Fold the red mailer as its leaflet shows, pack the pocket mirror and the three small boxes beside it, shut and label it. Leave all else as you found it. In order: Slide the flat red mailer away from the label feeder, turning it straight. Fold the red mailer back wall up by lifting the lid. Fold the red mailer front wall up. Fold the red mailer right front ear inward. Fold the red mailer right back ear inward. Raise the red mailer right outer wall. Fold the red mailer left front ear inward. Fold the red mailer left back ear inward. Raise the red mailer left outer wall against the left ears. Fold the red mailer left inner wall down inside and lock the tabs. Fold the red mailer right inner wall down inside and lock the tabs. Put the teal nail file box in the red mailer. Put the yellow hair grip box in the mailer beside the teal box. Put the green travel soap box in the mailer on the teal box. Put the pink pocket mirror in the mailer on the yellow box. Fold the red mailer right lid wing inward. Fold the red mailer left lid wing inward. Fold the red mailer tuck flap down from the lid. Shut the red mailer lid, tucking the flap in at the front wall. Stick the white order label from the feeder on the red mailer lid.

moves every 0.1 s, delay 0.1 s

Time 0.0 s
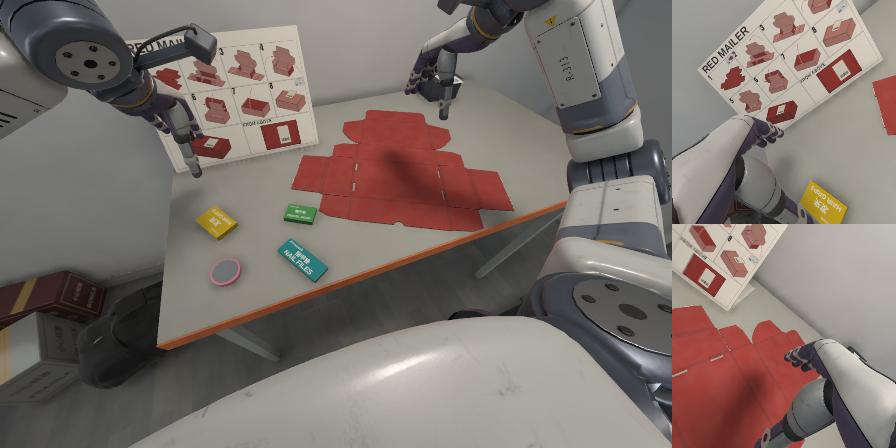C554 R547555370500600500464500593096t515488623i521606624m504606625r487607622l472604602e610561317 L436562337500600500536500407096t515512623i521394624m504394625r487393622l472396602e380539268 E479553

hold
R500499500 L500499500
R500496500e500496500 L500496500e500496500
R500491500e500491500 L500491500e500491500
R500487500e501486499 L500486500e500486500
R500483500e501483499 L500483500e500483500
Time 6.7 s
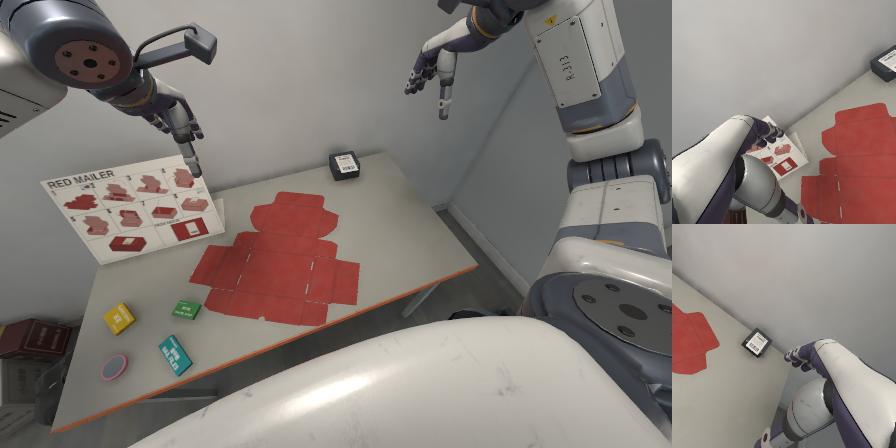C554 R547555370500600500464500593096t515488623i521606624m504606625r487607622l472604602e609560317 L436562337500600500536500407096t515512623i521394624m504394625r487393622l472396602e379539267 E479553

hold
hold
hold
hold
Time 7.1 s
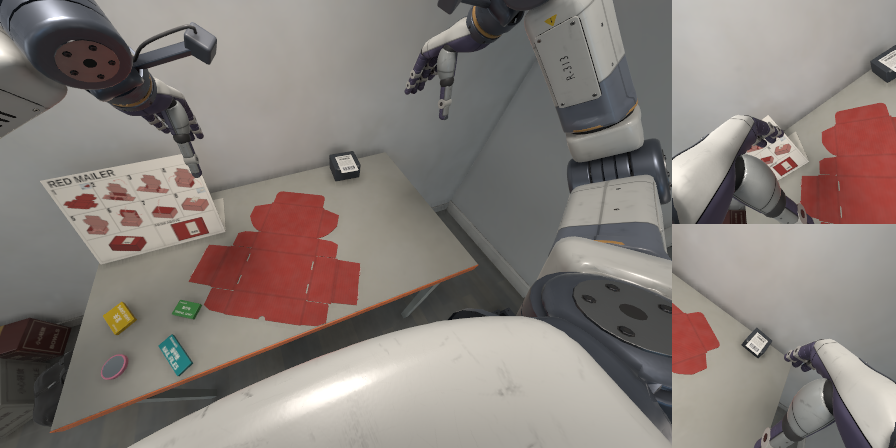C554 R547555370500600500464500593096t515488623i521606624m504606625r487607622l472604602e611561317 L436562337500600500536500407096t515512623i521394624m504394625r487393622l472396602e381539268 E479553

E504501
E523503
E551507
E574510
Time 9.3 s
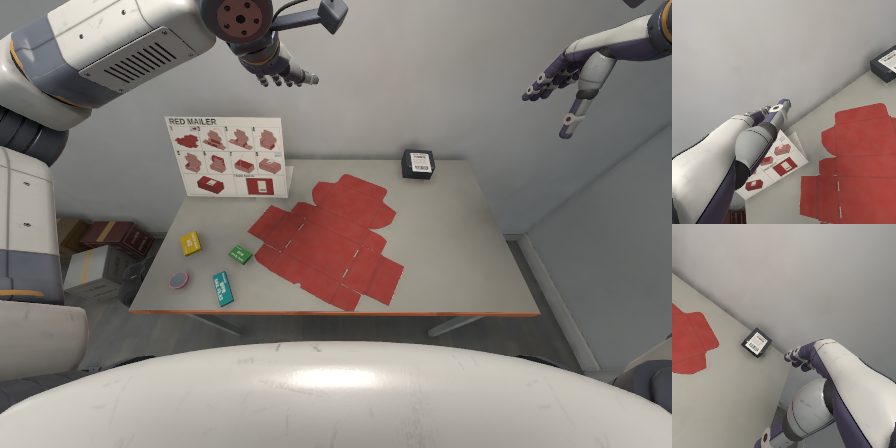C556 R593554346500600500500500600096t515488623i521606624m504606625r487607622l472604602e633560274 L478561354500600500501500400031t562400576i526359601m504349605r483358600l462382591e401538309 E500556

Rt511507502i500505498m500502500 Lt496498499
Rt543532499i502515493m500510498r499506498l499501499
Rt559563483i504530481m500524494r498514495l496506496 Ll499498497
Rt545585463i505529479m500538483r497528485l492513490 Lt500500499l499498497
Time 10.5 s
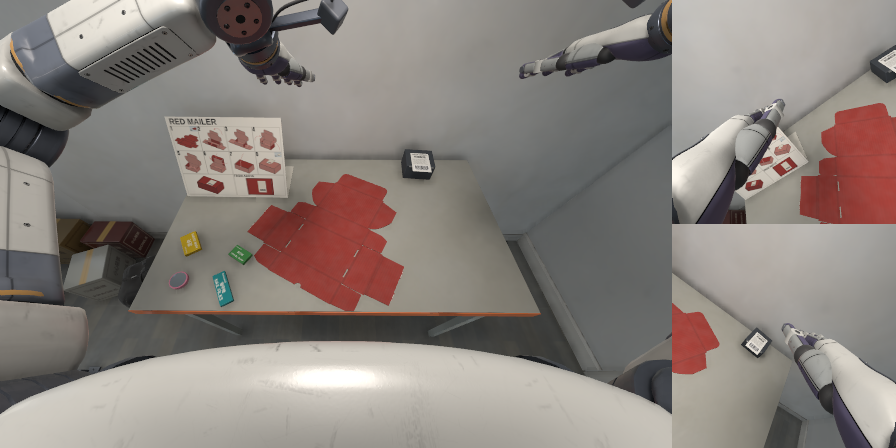C556 R593554346500600500500500600029t556603575i526641601m505654602r482645597l461620589e633560274 L478561354500600500501500400028t555396574i526360601m504347603r482355598l461379588e401538309 E500556

R490506504500502506500l499502497
R486507505500503508500e501502498
R482509506500503511500e500502499
R478510506500504514500e501504497
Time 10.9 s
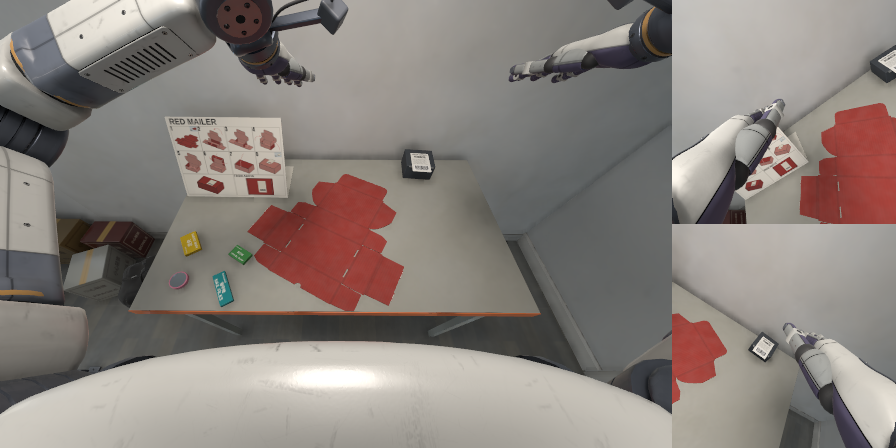C556 R588557347490600500503500600028t555604574i526641600m505654602r482645597l460620589e633561274 L478561354500600500501500400028t555396574i526360601m504347603r482355598l461379588e401538308 E500556

R474512506499505517500e500506498
R471513506498506519500e500506498
R468514506497506521500e500507498
R465515505495507524500e500508497
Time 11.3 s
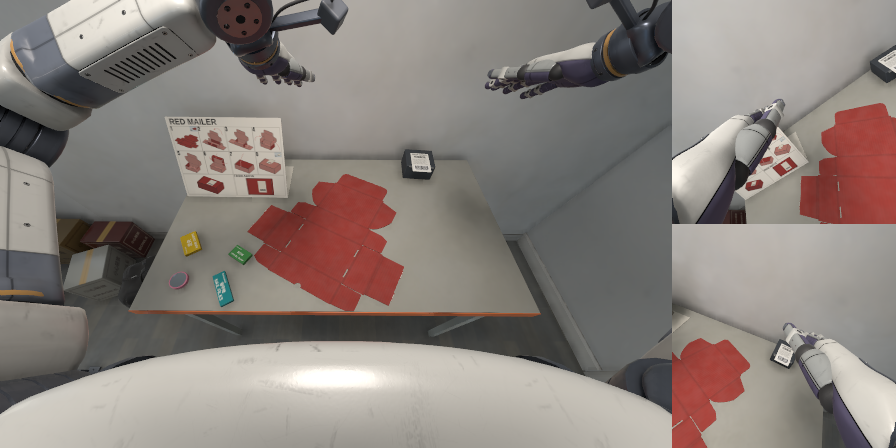C556 R576561350467594500510503599028t555604574i526641600m505654602r482645597l460620588e633563273 L478561354500600500501500400028t555396574i526360601m504347603r482355598l460379588e401538309 E500556

R463514503493509527500e500508496
R461514502490510530500e500509496
R460513500487511532500e501509495
R461512499485513534500e500510495
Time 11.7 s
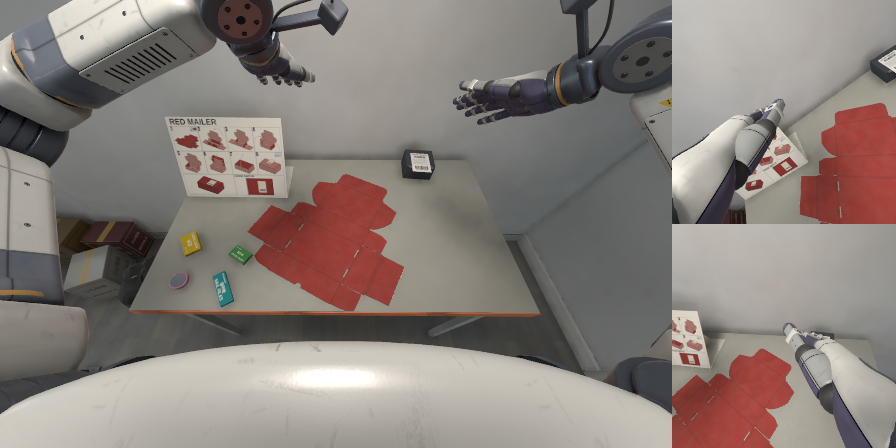C556 R559566351433574496517520596028t555604574i526641600m505654602r482645597l460620588e633566272 L478561354500600500501500400028t555396574i526360601m504347603r482355598l460379588e401538309 E500556

R462510498482514536500e500510494
R464509497478515538500e500512493
R466507497474516539500e500510494
R470507498471516540500e500511493
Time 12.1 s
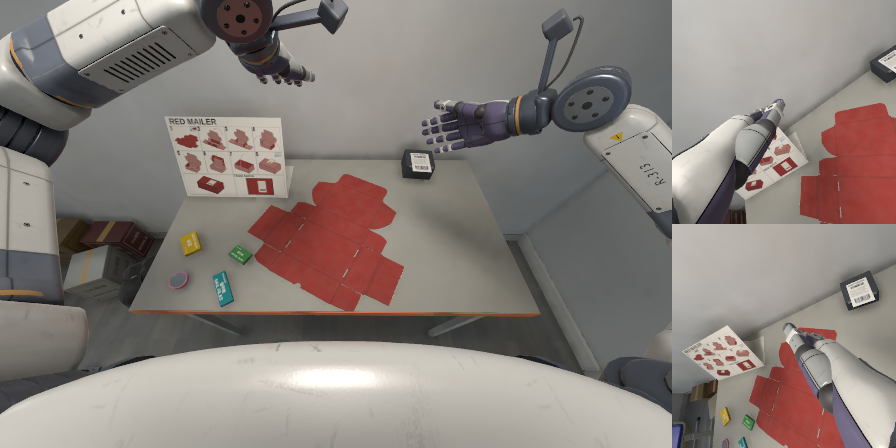C556 R543568350405531498516554582028t555604574i526641600m505654602r482645597l460620588e633570270 L478561354500600500501500400028t555396574i526360601m504347603r482355598l460379588e401538309 E500556

R475506499468517541500e500511492
R480507500465517542500e500511491
R486509501462518542500e500511491
R491513502459518542500e500511491
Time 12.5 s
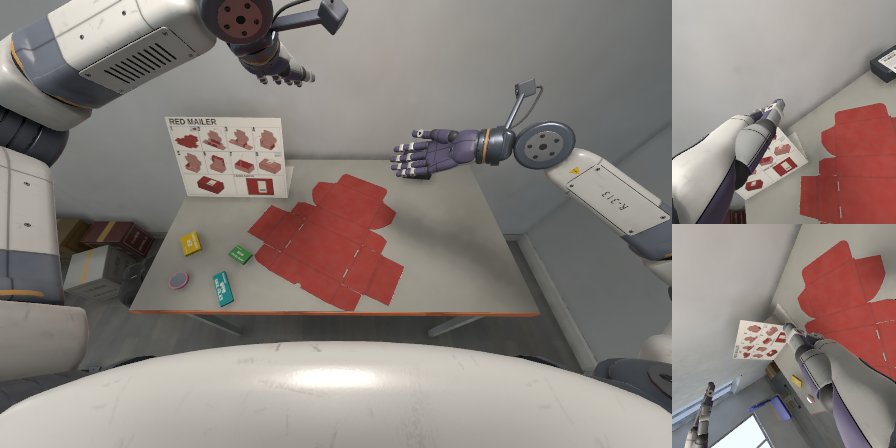C556 R534569350403484515494585552028t555604574i526641600m505654602r482645597l460620588e633575267 L478561354500600500501500400028t555396574i526360601m504347603r482355598l460379588e401538309 E500556

R495515504457517544500e499511492
R496513505455517548500
R497512507453517552500
R498511509454517554500
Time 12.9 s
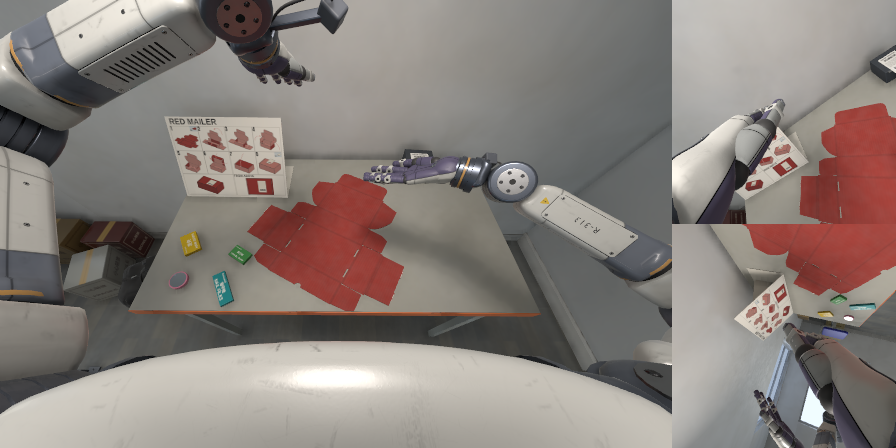C556 R532573354440452564438578501028t555604574i526641600m505654602r482645597l460620588e633579264 L478561354500600500501500400028t555396574i526359601m504347603r482355598l460379587e401538309 E500556

R500515510456517553500
R503522509457517551500e490520502
R504532505456518549500e490519502
R505541501456519547500e490518502
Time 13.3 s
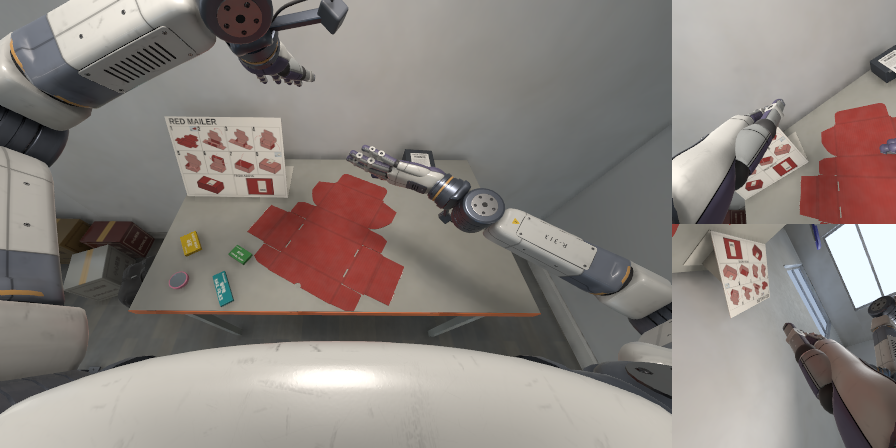C556 R534582359489478597401511491028t555604574i526641600m505654602r482645597l460620588e629587264 L478561354500600500501500400028t555396574i526359601m504347603r482355598l460379587e401538309 E500556

R504549495457520544500e489518501
R503554488458520541500e489517500
R501556481459521537500e490516499
R500557475460522533500e490515500 Ll499497496
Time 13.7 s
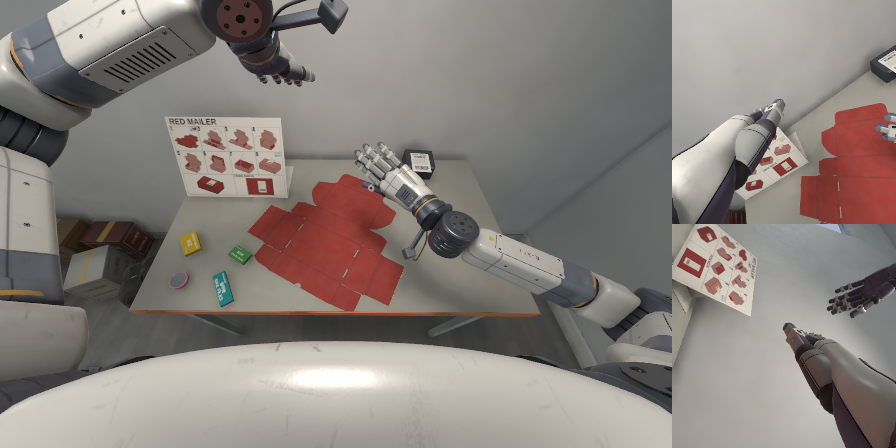C556 R537604356512539591415457529028t555604574i526641600m505654602r482645597l460620588e625594265 L478561354500600500501500400028t555396574i526359601m504347603r482355598l460378587e401538309 E500556

R498556469462522529500e490514500
R497552464465522524500e490514499 Ll500498498
R497548461467522520500e490513499 Ll500499498
R496543458469522517500e490513499 Ll500498498
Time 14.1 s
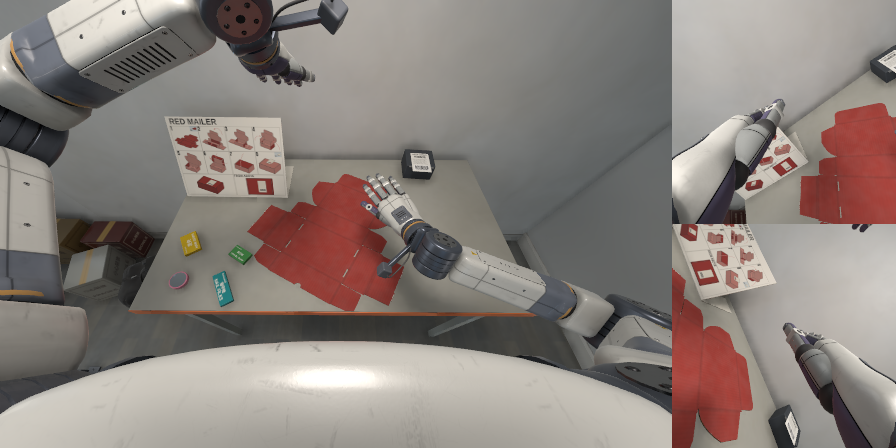C556 R536629341510584554450457575028t555604574i526641600m505654602r482645597l460620588e621600264 L478561354500600500501500400028t555396574i526359601m504347603r482355598l460377585e401538309 E500556

R497537457472520513500e491511499 Ll500500499
R497533457474519510500e492510499 Ll500501501
R498527459477517507500e492509499
R498523461479515505500e492509499
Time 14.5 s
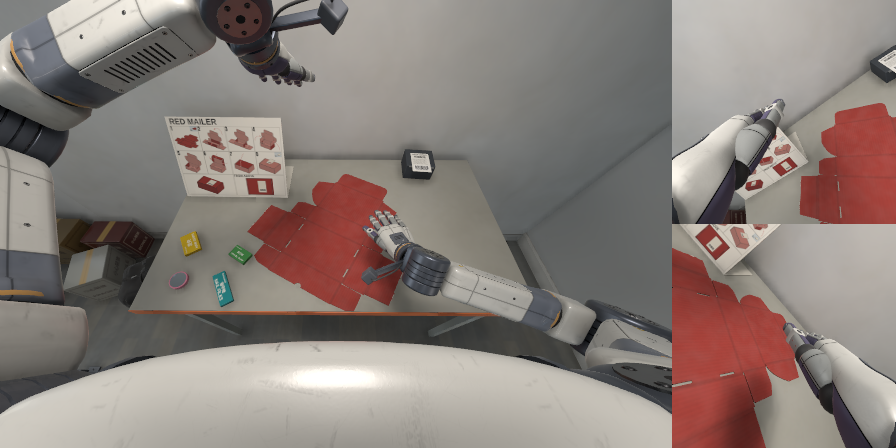C556 R534644322503599516480485597028t555604574i526641600m505654602r482645597l460620588e618605263 L478561354500600500501500400028t555396574i526359600m504347603r482355598l460377584e401538309 E500556

R499517465482513503500e494507499
R500514469485512502500e494506500
R500510474488509501500e495504500
R500508479490507500500e496504500
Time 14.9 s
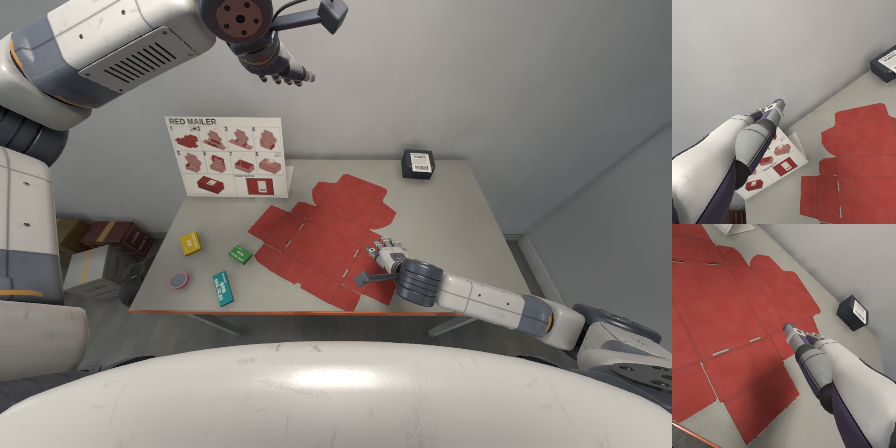C556 R534651307499600492499508600028t555604574i526641600m505654602r482645597l460620588e615607262 L478561354500600500501500400028t555396574i526359600m504347603r482355598l460377585e401538309 E500556

R500505485492505499500
R500504490495504499500
R500502495
hold
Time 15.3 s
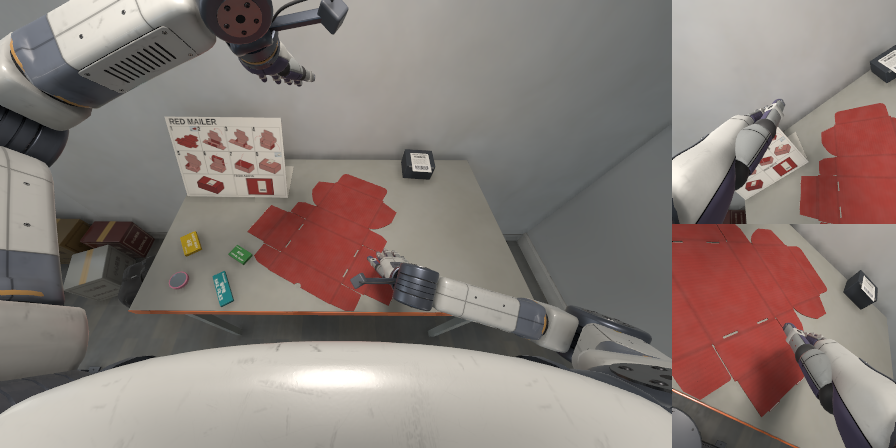C556 R534653301499599483506517598028t555604574i526641600m505654602r482645597l460620588e613609262 L478561354500600500501500400028t555396574i526359600m504347603r482355598l460377585e401538309 E500556

hold
hold
L492514501499504500500
L484528502499508501500
L476541503498512501500
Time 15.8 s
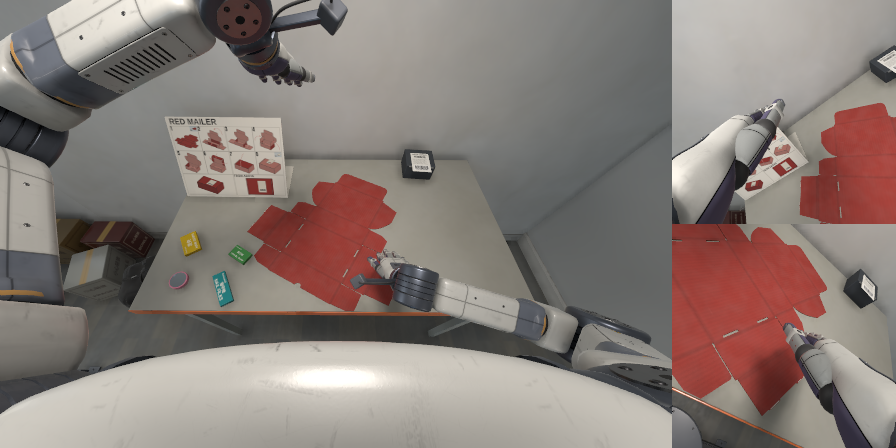C556 R534653301499599483506517598028t555604574i526641600m505654602r482645597l460620588e613609262 L478561354500600500500500400028t555396574i526359600m504347603r482355598l460377585e400539308 E500556

L473545503498513501500
L472548502497514501500
L474547502498513501500e473521476
L474547503498513501500
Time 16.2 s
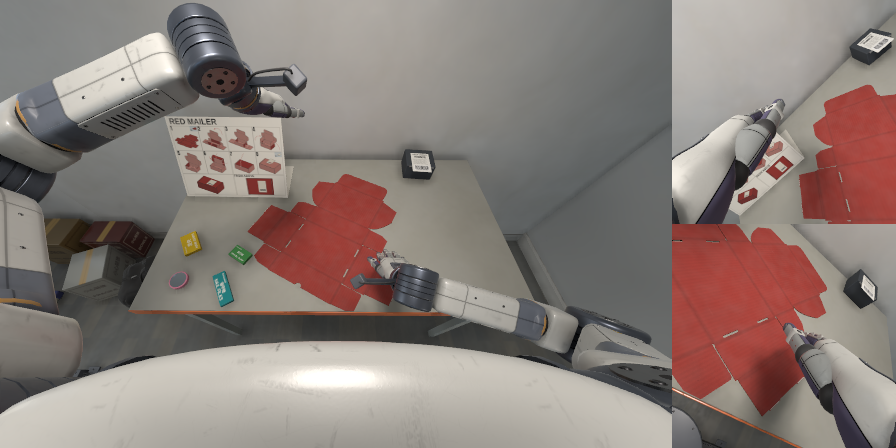C556 R534653301499599483506517598028t555604574i526641600m505654602r482645597l460620588e614609262 L467581355498600497481496402029t555396574i526359600m504347603r482355598l460377585e388550300 E500556

L474548503498514501500
L473547503497514501500
L473547503498514501500
L473548503498513501500
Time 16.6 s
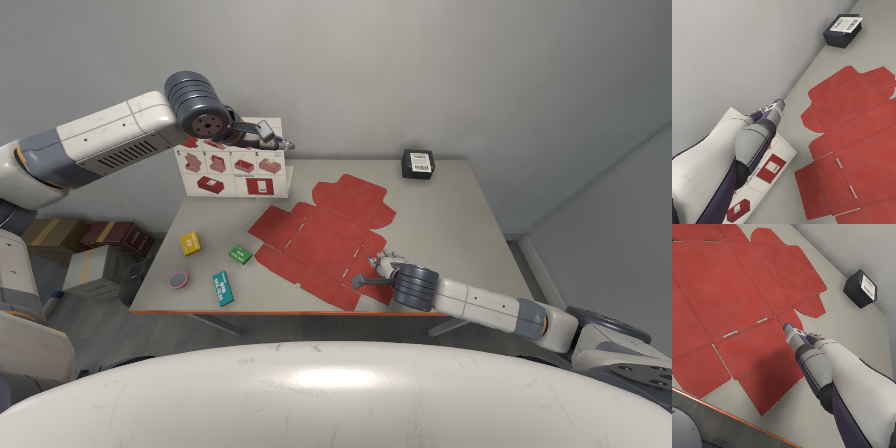C556 R534653301499599483506517598028t555604574i526641600m505654602r482645597l460620588e613609262 L456600356495600494462492408029t555396574i526359600m504347603r482355598l460377585e380558291 E500556

L474547503498513501500
L473547503498514501500
L473547503498514501500e495509490
L473548503498514501500i500498497
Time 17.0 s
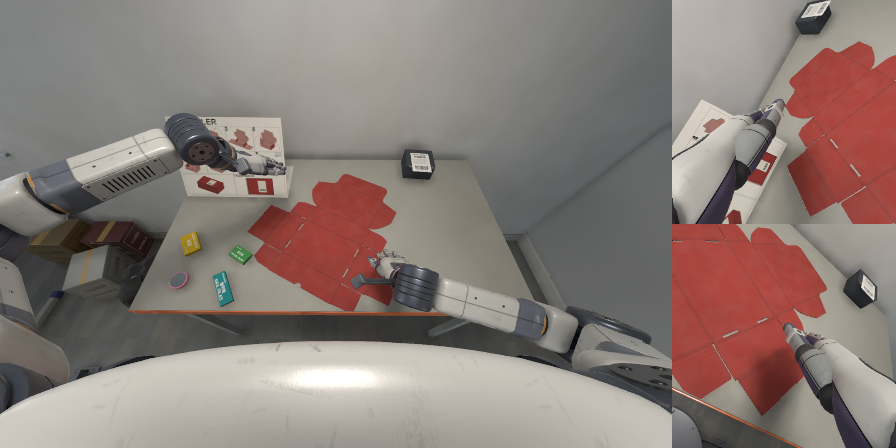C556 R534653301499599483506517598028t555604574i526641600m505654602r482645597l460620588e613609262 L446619357492599492446489417029t555396574i526359600m504347603r482355598l460377585e375564284 E500556

L474547503498514501500
L473548503498514502500
L474546503498513502500
L477543502498512501500
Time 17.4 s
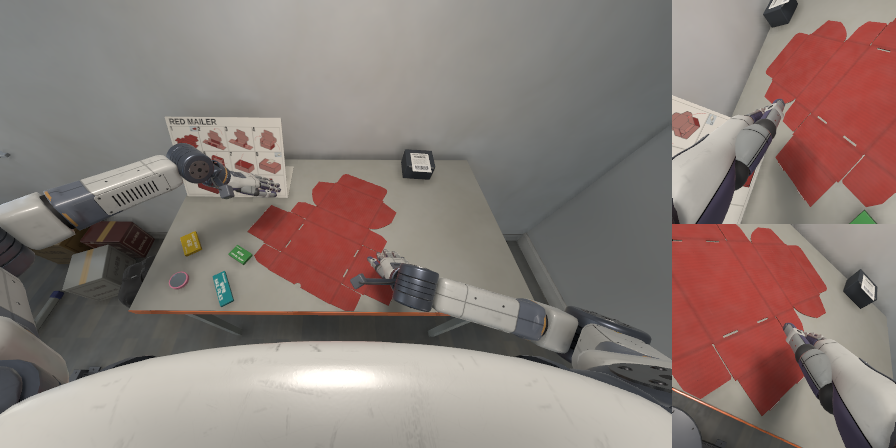C556 R534653301499599483506517598028t555604574i526641600m505654602r482645597l460620588e613609262 L434639358489599490431485430028t555396574i526360601m504347603r482355598l460377585e375569282 E500556

L480536502498511501500
L488521502
hold
L500500500501501500500
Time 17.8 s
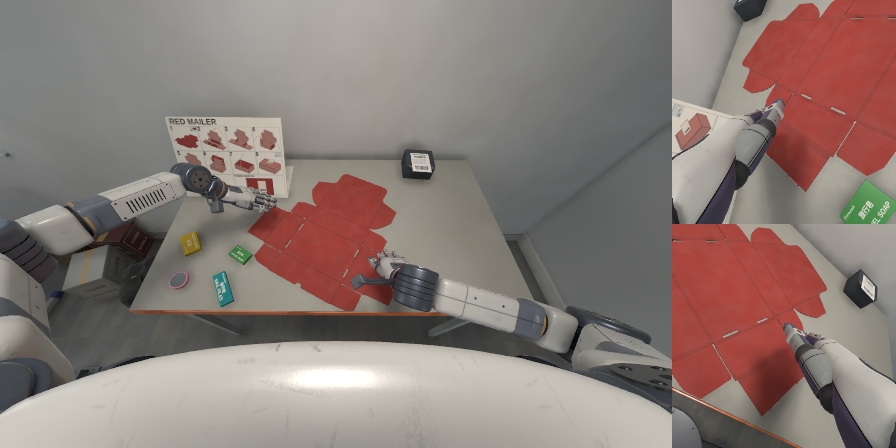C556 R534653301499599483506517598028t555604574i526641600m505654602r482645597l460620588e613609262 L426653359486598489422482441028t555396574i526360601m504347603r482355598l460377585e378575283 E500556

hold
L500500499500500500500
hold
R501501502 L500502501
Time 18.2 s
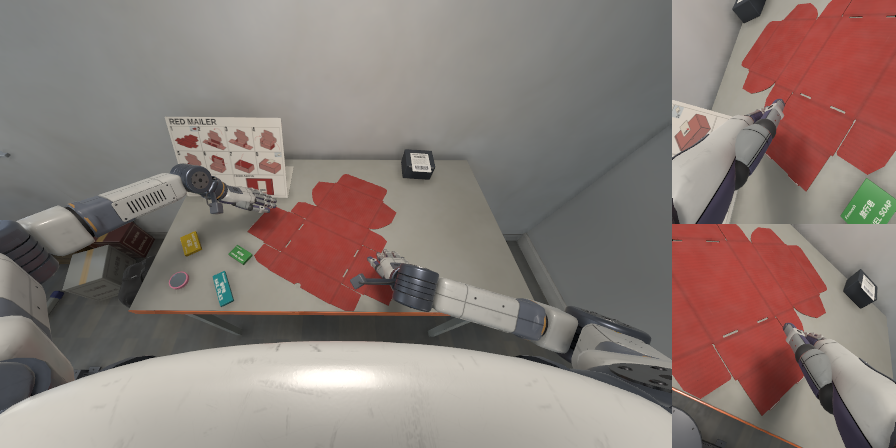C556 R534653301499599483506517598028t555604574i526641600m505654602r482645597l460620588e613609262 L426653359486599490421483441028t555396574i526360601m504347603r482355598l460377585e377575283 E500556

R505509509 L504510509
R510519517 L510519517
R514529525500500501500 L514529526
R515534529 L516533530e533518527
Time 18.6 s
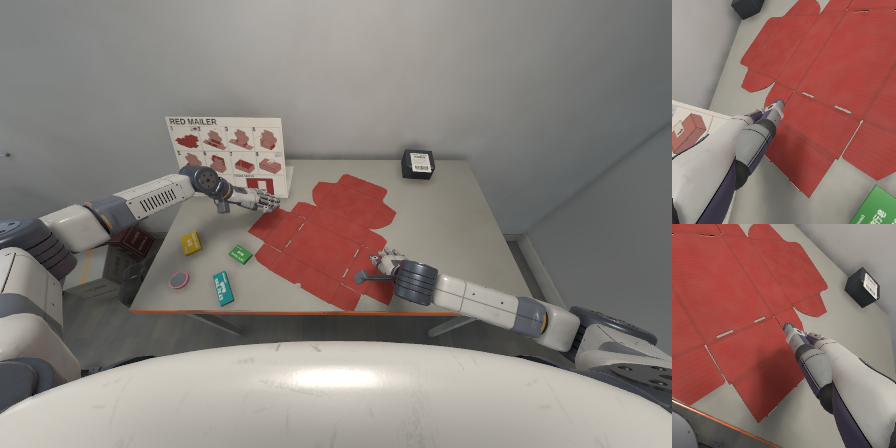C556 R536657304500599483506517598028t555604574i526641600m505654602r482645597l460620588e614609262 L428657362486598489421483441028t555396574i526360601m504347603r482355598l460377585e381577286 E500556

R514535526 L514535526
R510533519 L510533519
R505528509500500500500e498502501 L505529509
R502524503 L502524504
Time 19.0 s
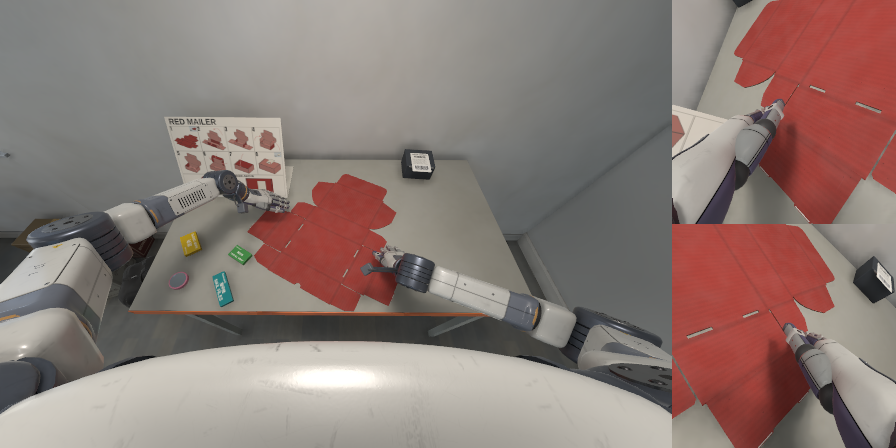C556 R541672315499598482506518598028t555604574i526641600m505654602r482645597l460620588e615608261 L433672372486598489421482441028t555396574i526360601m504347603r482355598l460377585e393585295 E500556

R501517501 L500517501
R500511499 L500511500
hold
Rm500499501 Lm500504504
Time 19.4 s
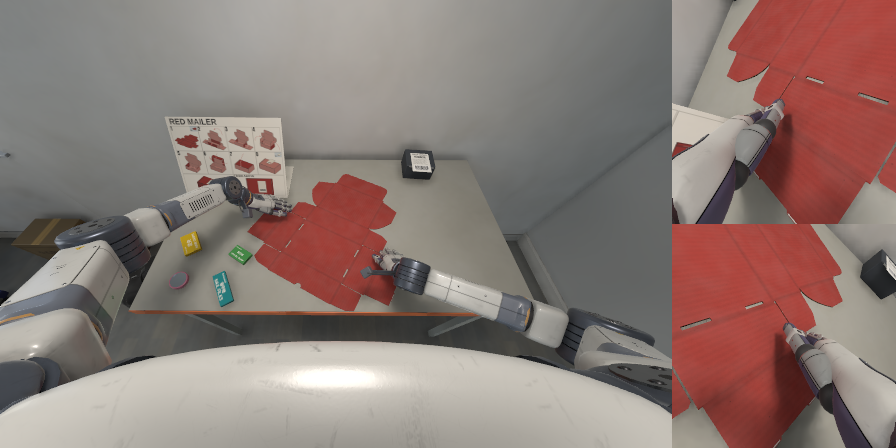C556 R542678315499598483505517598029t555604574i526641600m505654601r482645597l460620588e614609261 L434678373486599490421483441029t555396574i526359601m504346602r482355598l460377585e398590297 E500556

Ri501503496 Li501497496m500500499
Lm501504503
Ri501503495m500498502 Lm501498497
R500502500i501503495 L499503499m501498496
R500503500i501503495 L499505499m501498495
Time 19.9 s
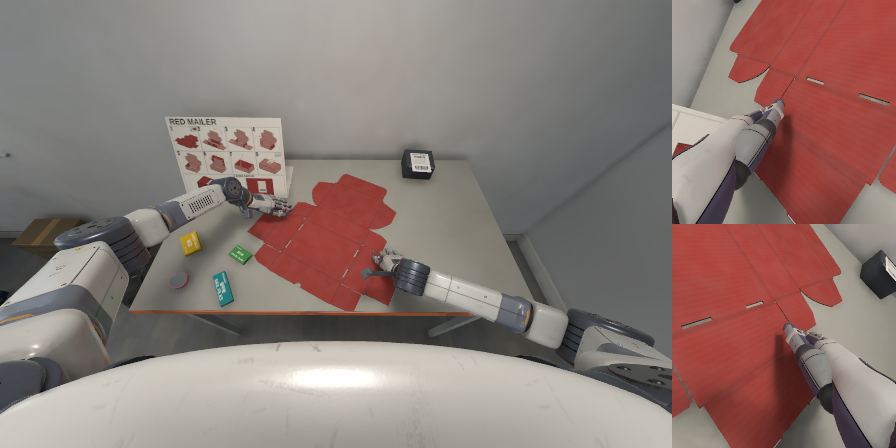C556 R542678315499599483506517598029t555604574i526642600m505654601r482645597l460620588e614609261 L434678373487599491421484441028t555396574i526359601m504348605r482355598l460377585e398590296 E500556

R499503500i501502498m499498503
Ri501502497 Lm500502500
R500502501i501502497m500497504 Lm500499497
Ri500503495 L500502500i500497496m500501500
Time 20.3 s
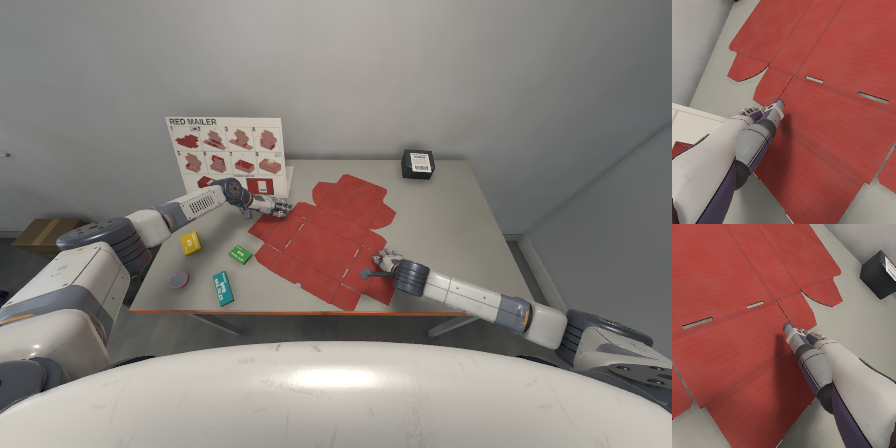C556 R541679315499599484506516598030t555604574i527643598m504655600r482645597l460620588e614610261 L434679373487599490421484441029t555396574i526359600m504346600r482355598l460377585e399591296 E500556

Ri500502497
R501502499i500503495 L500502499i501497495m500499501
R500500495498499500500i500502498m501497503 L498499493i501498495m500501503
R502498490498498500500 L499497485499499501500i501498495
R514498486499496500500i500502498m501496504 L507497472499496501500i501499497m500503504
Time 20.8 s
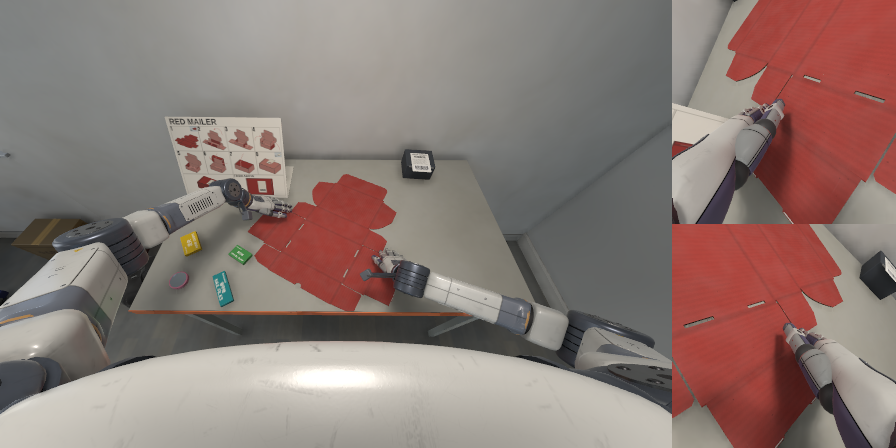C556 R541678314499599483505517598030t555604574i527644597m504654601r482645597l460621588e614610260 L433679371487599490421483441031t555396574i527356597m504345599r482355598l460377585e398590295 E500556

R529499485499494500500i500501498m501496504 L517498462500494501500i500500501
R535499485499492500500 L521499455500493500500m501500501e475489483
R532500486499491501500m499497503 L519500452499492500500m501502503
R522501486499489501500i500501498 L510500449499490500500m501501502
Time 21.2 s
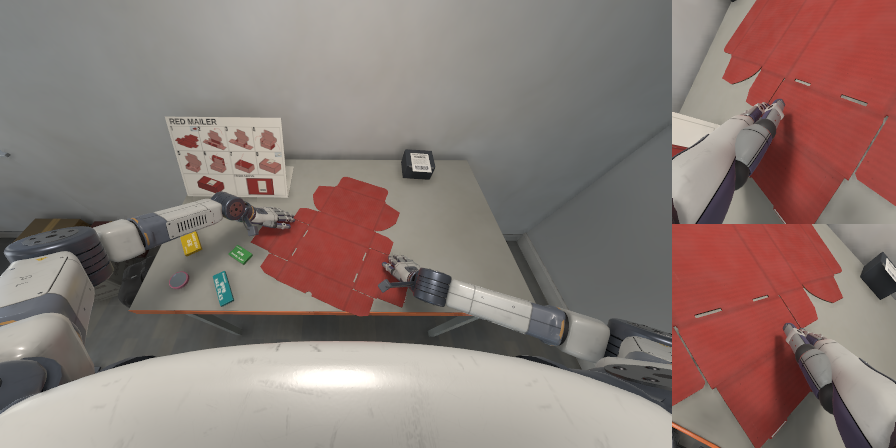C556 R552677308501599483496517598028t555604574i526643598m506652603r482645597l460621588e622602256 L440678356487599489427483434030t555396574i527356596m504346601r482355598l460377585e388587289 E500556

R513501486499487500500i500501498m498498503 L502501446499489500500
R508500485500486500500i500502497 L497501443499489500500m501501502
R507500485500486500500m500498503 L496501444499489500500
R507501485499486500500i501503497m501499501 L497501444499489500500m502503503
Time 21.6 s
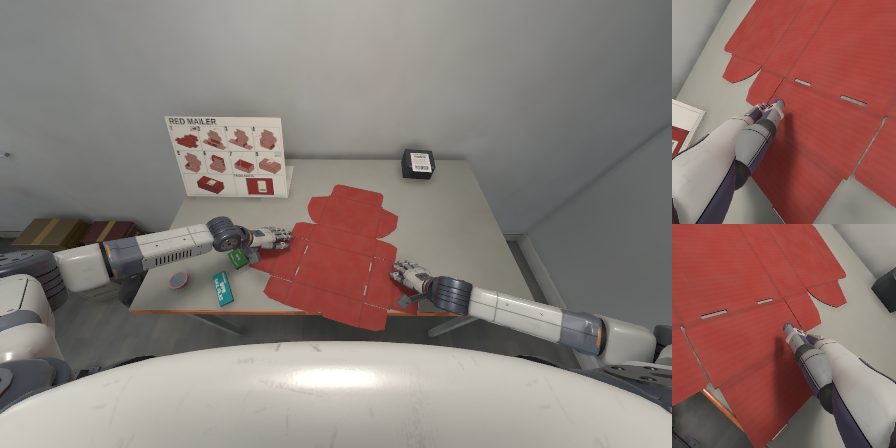C556 R558677302503599484478517596028t555604574i526641600m503652604r482645597l460621588e630593251 L441678334489599487437483424030t555396574i527356597m504346601r482355598l460377585e378585277 E500556

R508501486499487500500 L497501444499489500500m501505505
R507500486499488500500m501499501 L497501444499489500500m501501501
R505499487499490500500i500501498m501499501 L496502443499489501500m501499498
R503492494500494500500i500500499 L496502446499490501500
